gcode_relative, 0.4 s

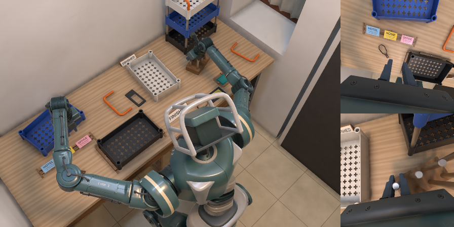R 598 -512 812, 49 0 -87, 1 -100 0, 13. L 549 277 957, 0 0 -100, 0 -100 0, 27. Base. Camera -321 501 2317, 40 -38 -84, -68 -74 1

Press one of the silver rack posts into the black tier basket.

T1 G91 G1 X0.0 Y0.0 Z22.8 A0.0 B0.0 C0.0 S0.0
